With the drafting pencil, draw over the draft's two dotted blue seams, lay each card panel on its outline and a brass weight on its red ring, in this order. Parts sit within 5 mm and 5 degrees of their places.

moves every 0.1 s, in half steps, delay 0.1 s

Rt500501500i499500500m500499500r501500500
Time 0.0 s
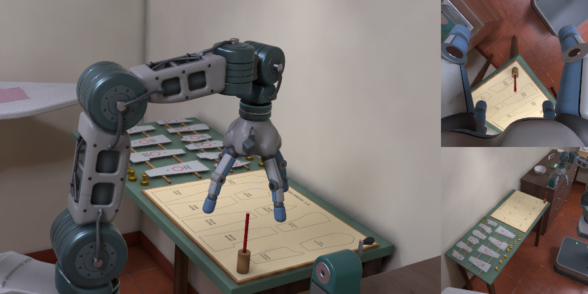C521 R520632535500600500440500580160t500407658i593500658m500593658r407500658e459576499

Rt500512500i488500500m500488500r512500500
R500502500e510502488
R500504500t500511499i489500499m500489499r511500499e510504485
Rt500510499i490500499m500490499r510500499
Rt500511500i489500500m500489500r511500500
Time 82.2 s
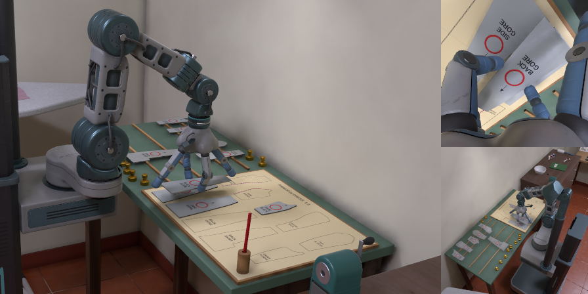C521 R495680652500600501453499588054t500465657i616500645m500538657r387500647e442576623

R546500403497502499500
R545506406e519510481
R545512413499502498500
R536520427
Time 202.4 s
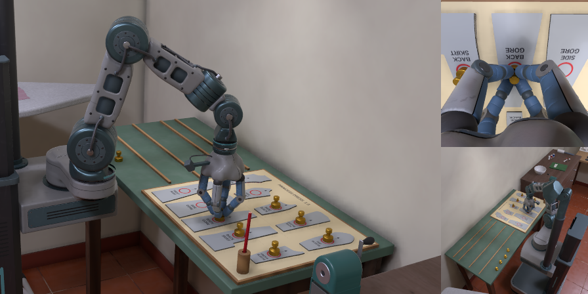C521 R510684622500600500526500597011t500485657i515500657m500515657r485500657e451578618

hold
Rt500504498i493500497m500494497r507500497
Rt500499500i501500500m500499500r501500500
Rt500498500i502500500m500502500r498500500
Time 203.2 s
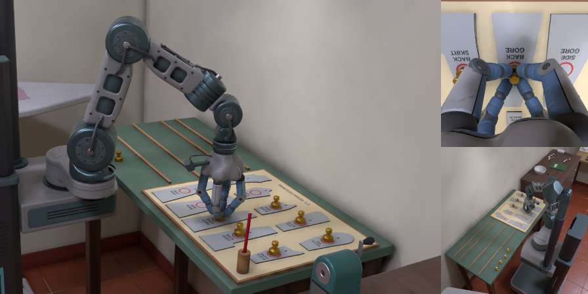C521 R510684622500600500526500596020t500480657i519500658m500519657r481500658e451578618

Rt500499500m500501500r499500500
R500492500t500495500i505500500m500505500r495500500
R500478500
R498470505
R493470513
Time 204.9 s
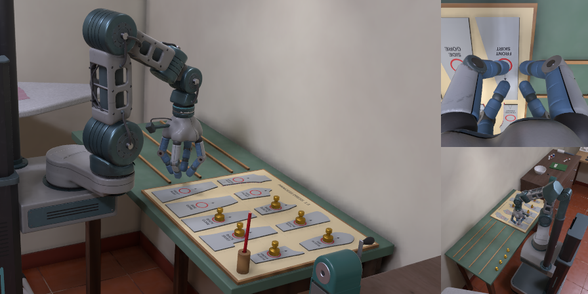C521 R482677670501600499526500596030t500476657i524500658m500524657r476500658e440575623

R434500580
R430500578e520498533
R427500577
R426500573
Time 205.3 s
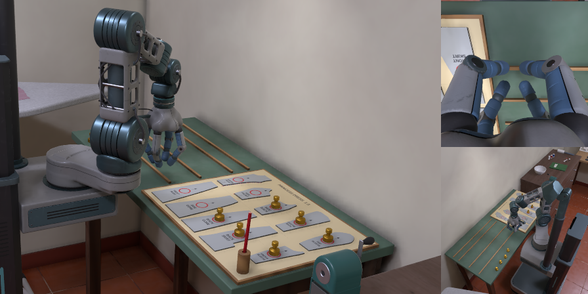C521 R467677687501600499526500596030t500476657i524500658m500524657r476500658e445575628

R427500575
R423500572
R423500568
R427500568
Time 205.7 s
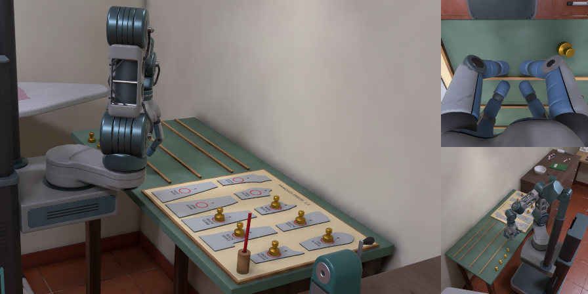C521 R450677703501600500526500596030t500476657i524500658m500524657r476500658e448575639

R433500562
R443500550
R458500536
R473500526
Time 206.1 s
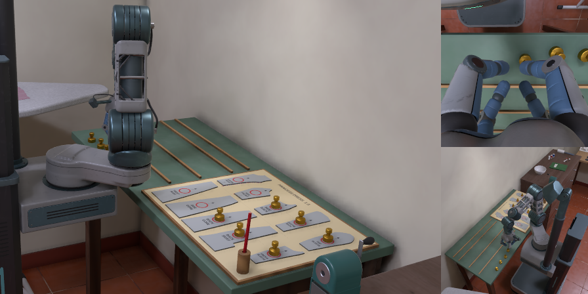C521 R437677715501600500526500596030t500476657i524500658m500524657r476500658e448576653

R485500515
R494500506
hold
hold
R501512502
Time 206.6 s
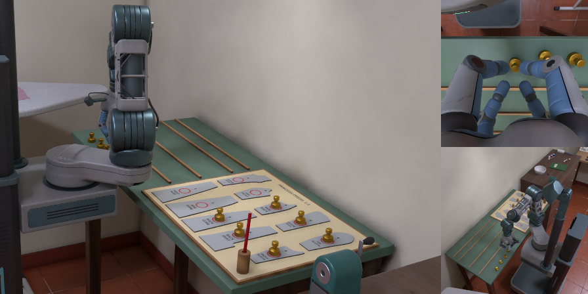C521 R433677718500600500526500596030t500476657i524500658m500524657r476500658e448577657

R501526502
R501534502
R500536500t500501500i499500500m500499500r501500500
R500530500t500503499i494500498m500495498r506500498
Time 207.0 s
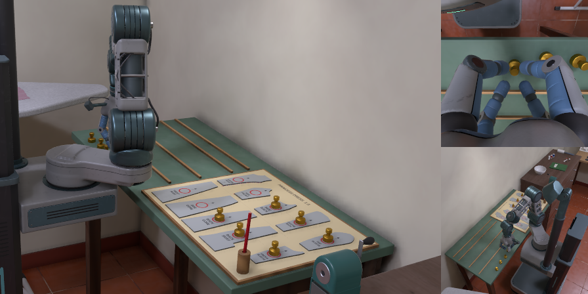C521 R434682718500600500526500596030t500476657i524500658m500524657r476500658e447577659

R500520500t500503500i497500500m500497500r503500500
R500510500t500503499i495500498m500495498r505500498
Rt500499500i501500500m500502500r499500500
Rt500500501m500500501r499500501
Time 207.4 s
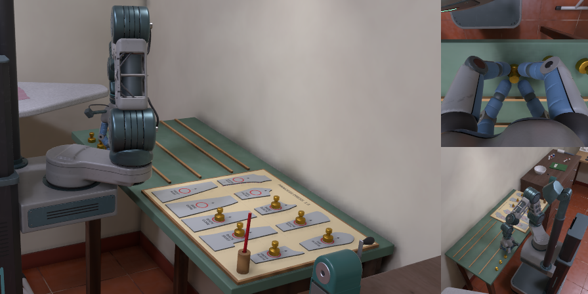C521 R434686718500600500526500596024t500478657i520500657m500521657r479500657e447578662

Rt500503501i497500501m500498501r503500501
Ri497500501m500497501r503500501
Rt500506499i496500500m500496500r505500500
Rt500506500i495500500m500496500r505500500
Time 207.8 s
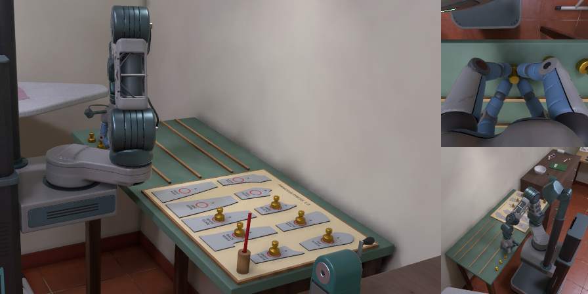C521 R434686718500600500526500596019t500481658i518500658m500519657r482500658e447578662

Rt500505500i495500500m500495500r505500500
Rt500501500i498500500r505500500
Rt500502498i497500498m500497498r504500498
Rt500506497i492500495m500492496r509500495
Rt500510495i486500492m500488493r513500492
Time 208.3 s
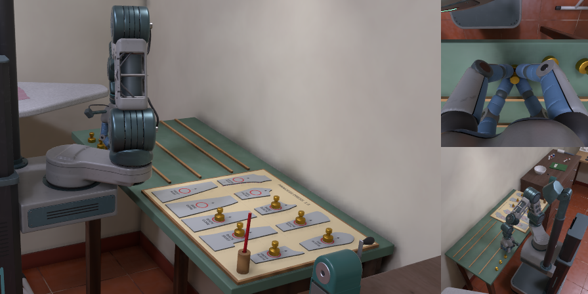C521 R434686718500600500526500596013t500484658i516500658m500517658r484500659e447578662

Rt500508496i488500494m500489494r512500493
R500498500
R502484499
R505470497i488500494
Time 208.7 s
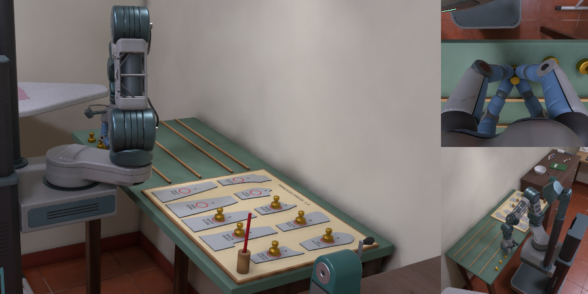C521 R434686718500600500526500596011t500486657i515500657m500516657r485500657e447578662

R521464489m500489494r512500494
R543466479t500508496i487500493m500488493r513500493
R570474465
R588484456
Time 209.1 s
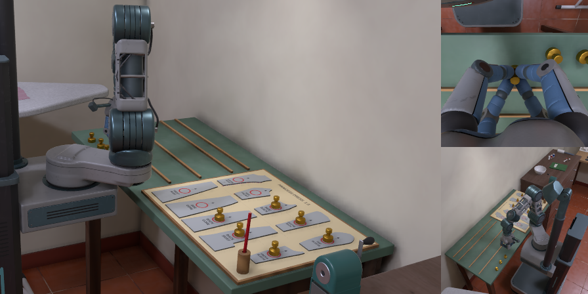C521 R440679715500600500526500597011t500486657i515500657m500516657r485500657e449576652

R595492452m500488494
R596496451
R598498450
R598500450
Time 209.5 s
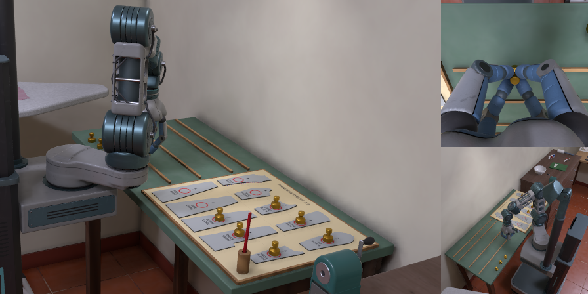C521 R458677706500600500526500597011t500486657i515500657m500516656r485500657e450575644

R598500450
R598500450
R597500453
R597500453
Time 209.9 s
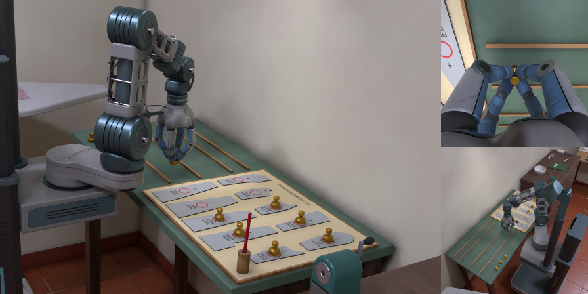C521 R480677695499600500526500597011t500486657i515500657m500516657r485500657e451576640

R599500452
R598500450
R596500451
R597498453e540518499
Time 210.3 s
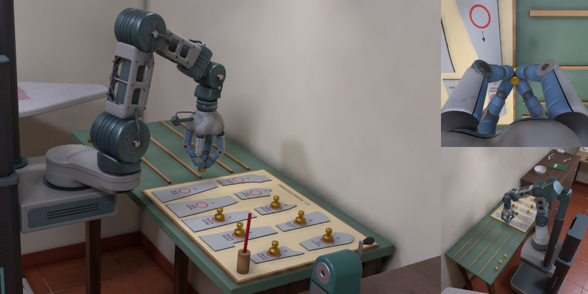C521 R501678684499600500526500597011t500486657i515500657m500516657r485500657e456577640

R597500453
R596502451
R590504457
R578506463
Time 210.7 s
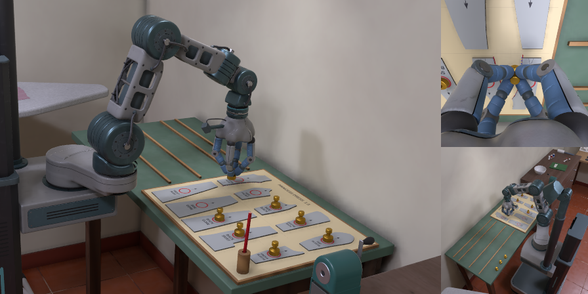C521 R525678672499600500526500596011t500486657i515500657m500516657r485500657e470582641

R559512471
R543520482
R522524491
R506522499
